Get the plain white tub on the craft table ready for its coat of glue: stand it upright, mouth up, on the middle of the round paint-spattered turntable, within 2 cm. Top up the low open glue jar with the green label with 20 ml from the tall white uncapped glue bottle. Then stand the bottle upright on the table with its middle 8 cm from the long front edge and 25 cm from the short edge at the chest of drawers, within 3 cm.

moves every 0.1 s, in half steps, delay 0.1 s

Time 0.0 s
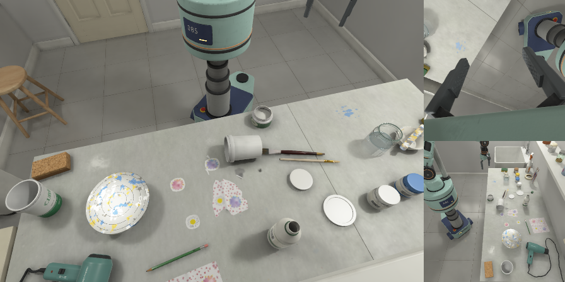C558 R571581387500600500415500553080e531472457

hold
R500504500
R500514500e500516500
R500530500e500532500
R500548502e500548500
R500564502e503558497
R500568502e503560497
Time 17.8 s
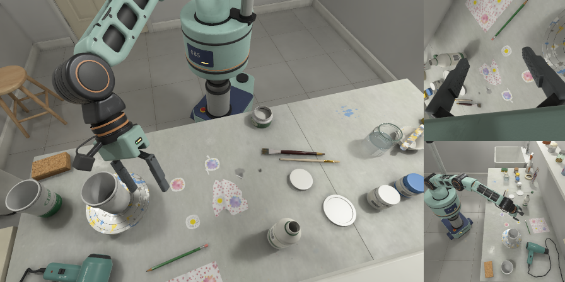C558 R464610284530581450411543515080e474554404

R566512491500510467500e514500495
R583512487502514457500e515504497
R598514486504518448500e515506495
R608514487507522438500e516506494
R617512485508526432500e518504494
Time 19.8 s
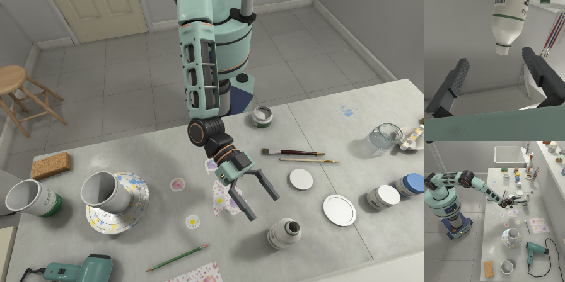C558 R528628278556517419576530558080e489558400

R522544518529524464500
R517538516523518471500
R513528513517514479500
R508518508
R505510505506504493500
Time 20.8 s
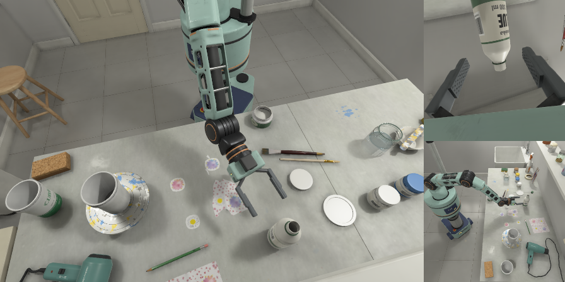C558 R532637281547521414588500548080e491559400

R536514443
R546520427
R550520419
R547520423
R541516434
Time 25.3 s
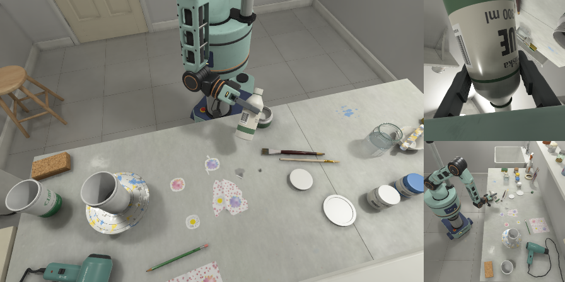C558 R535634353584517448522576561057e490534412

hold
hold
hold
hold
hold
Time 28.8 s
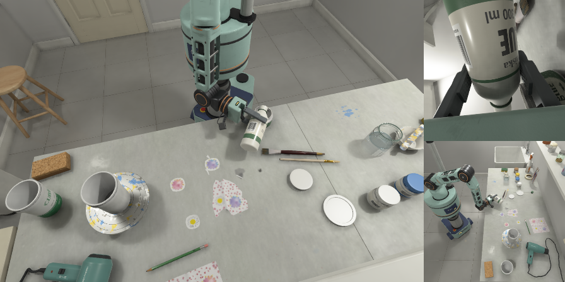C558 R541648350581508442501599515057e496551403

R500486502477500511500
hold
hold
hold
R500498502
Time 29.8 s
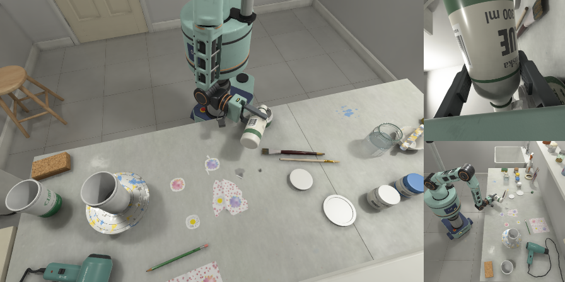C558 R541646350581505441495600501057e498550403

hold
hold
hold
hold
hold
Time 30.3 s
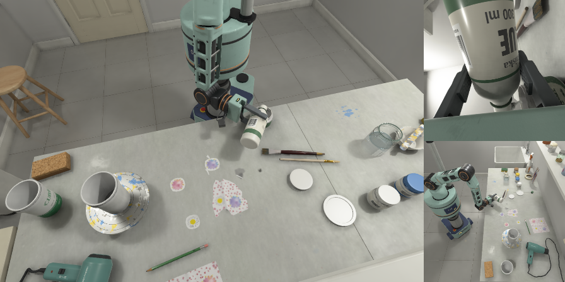C558 R541646350581505441495600501057e498550403

hold
hold
hold
hold
hold
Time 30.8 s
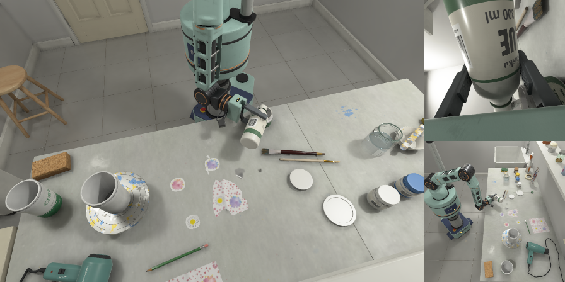C558 R541646350581505441495600501057e498550403

hold
hold
hold
hold
hold
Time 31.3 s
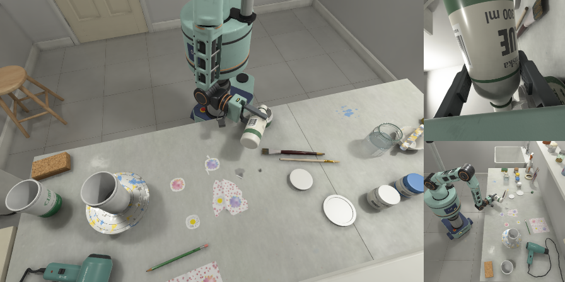C558 R541646350581505441495600501057e498550403

hold
hold
hold
hold
hold
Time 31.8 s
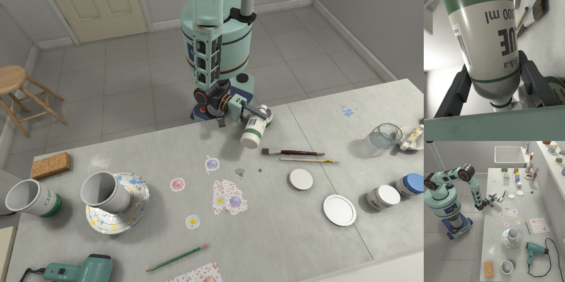C558 R541646350581505441495600501057e498550403

hold
hold
hold
hold
hold
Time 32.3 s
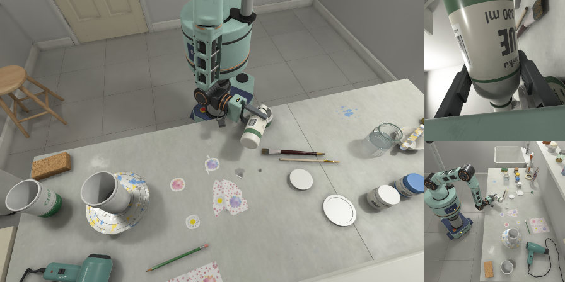C558 R541646350581505441495600501057e498550403

hold
hold
hold
hold
hold
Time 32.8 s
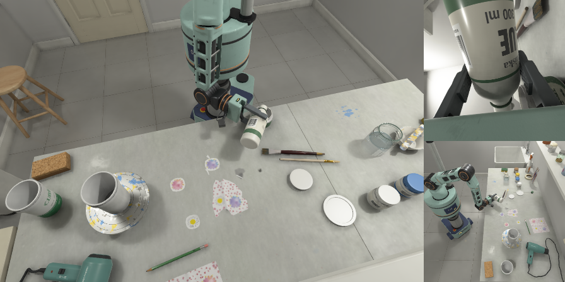C558 R541646350581505441495600501057e498550403

hold
hold
hold
hold
hold
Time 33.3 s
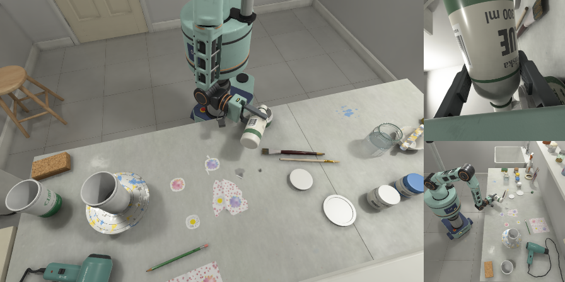C558 R541646350581505441495600501057e498550403

hold
hold
hold
hold
hold
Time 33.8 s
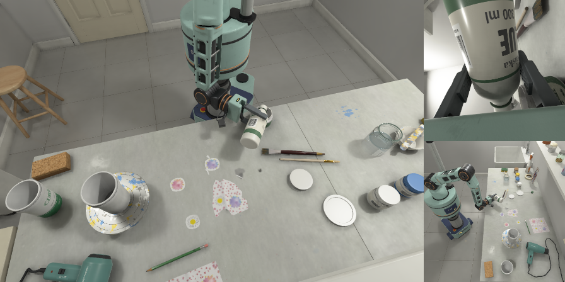C558 R541646350581505441495600501057e498550403

hold
hold
hold
hold
hold
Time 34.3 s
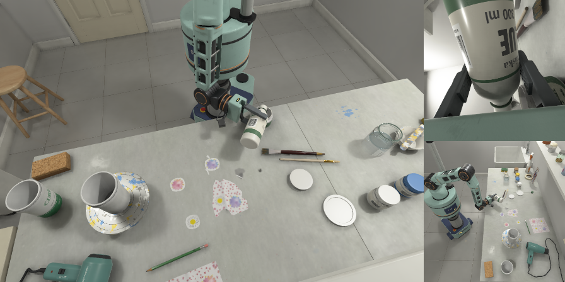C558 R541646350581505441495600501057e498550403

hold
hold
hold
hold
hold
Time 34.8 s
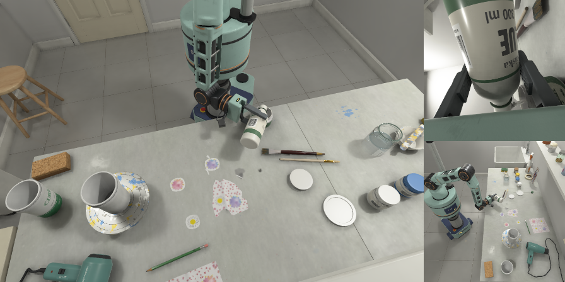C558 R541646350581505441495600501057e498550403

hold
hold
hold
hold
hold
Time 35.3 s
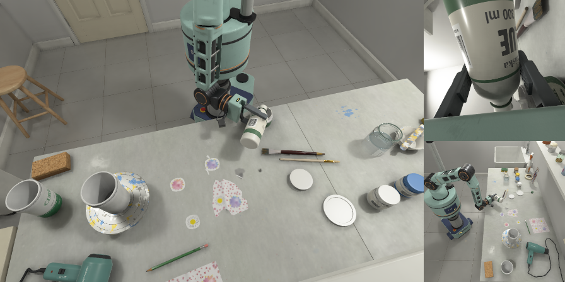C558 R541646350581505441495600501057e498550403

hold
hold
R500496502507500498500
R501494502514500493500
R501490504526500488500
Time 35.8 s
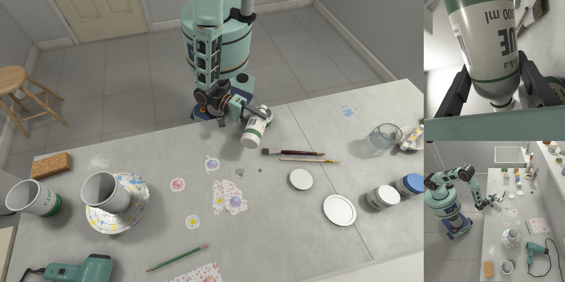C558 R541646350581505441495600502057e498550403

R503488505535500484500
R503484505542500481500
R502482507544500480500
R504480509546500480500
R504480511546500480500
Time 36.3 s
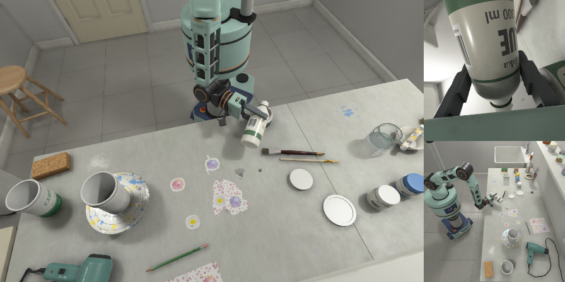C558 R541644351581510443505597524057e496546405

R505478514546500478500
R502476511546500478500e491468519
R495476511546502478500
R490476508546502478500
R478478505545506476500
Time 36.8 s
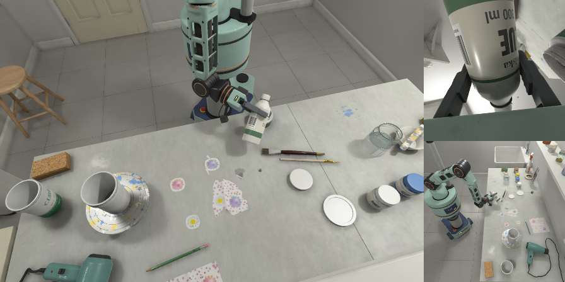C558 R542640353583515446519583553057e493539408

R465478500543508475500
R444480495541514475500
R423480488539518474500
R406482482537522474500
R395482477536524472500
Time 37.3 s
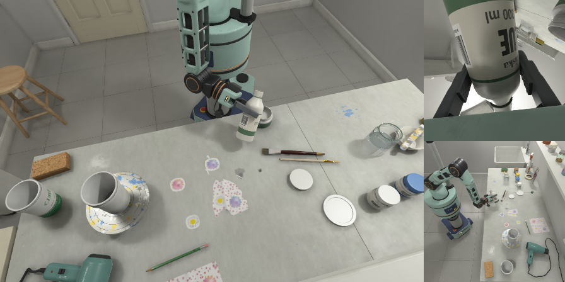C558 R534636353582517446535560572057e487535411

R387484473534526471500
R385484472533526473500e447494516
R381486472533528473500e451492517
R379486471533528473500
R371488471533532473500
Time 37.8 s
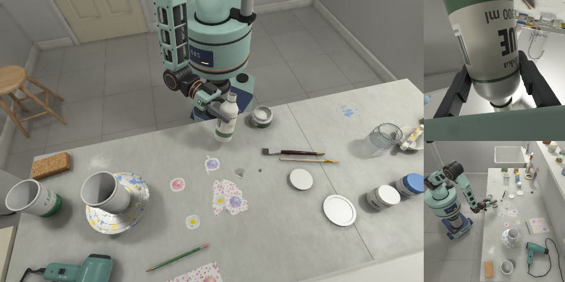C558 R513633348576517437556534576057e476534415

R363488469531532474500
R354490467528536478500
R348492466523536481500
R342494464518538484500e453504517
R340498464511540488500e456510514
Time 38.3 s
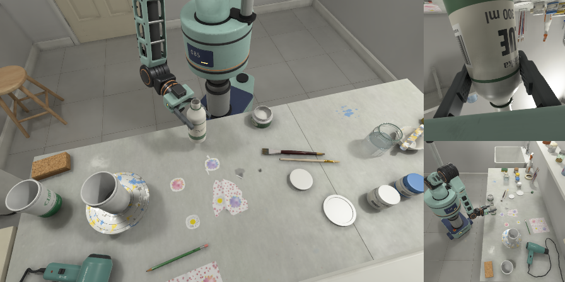C558 R487632342563519425575508566057e465533419

R340500464506540491500e458514513
R340502464503542497500e458516511
R338502465502540499500e459518509
R340502466500540500500
R337502467500540500500
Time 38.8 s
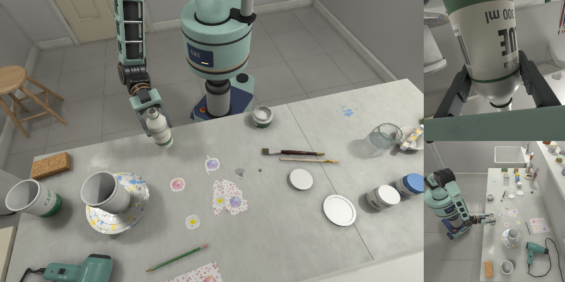C558 R456632335543520412590500544057e457536421

R337504467500542500500
R337502469500542500500
R337502469500542500500
R339506470500540500500e467536498
R346512471500538500500e470542495
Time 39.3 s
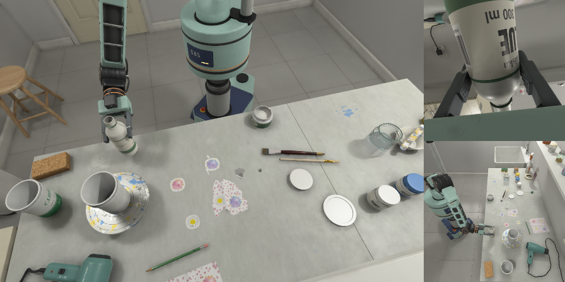C558 R424633328518520404598500519057e449541422

R376530478500532500500
R409546484500524500500
R447554491
R474548496
hold
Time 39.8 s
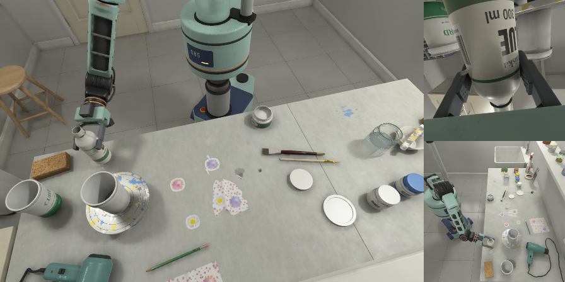C558 R401639324499521402600500499057e443550421

R500516500
hold
hold
hold
hold
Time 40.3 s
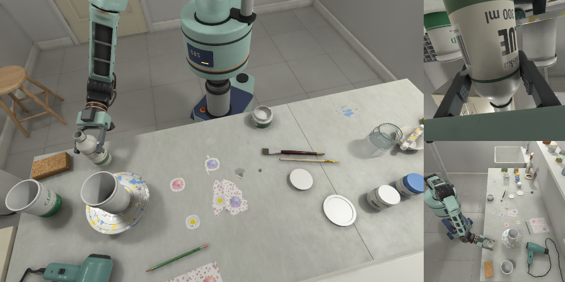C558 R400643324498521402600500498057e442553420

hold
R502502500500500500523
hold
hold
R500500500
